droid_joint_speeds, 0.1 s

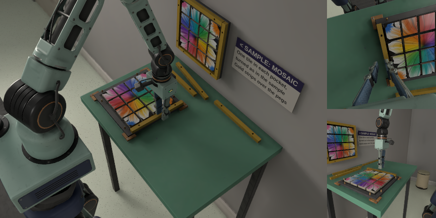R joints -16 42 -11 120 24 20 -17, 439 46 58, 1 0 -100, -3 100 0, 24. Torso joints 438. Base. Camera -59 -628 1035, 39 53 -75, 80 -60 0

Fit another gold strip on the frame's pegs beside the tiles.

[0.37, 0.06, 0.12, -0.37, -0.42, 0.21, -0.69, 0.83, 0.000, 0.000, 0.000, 0.00]
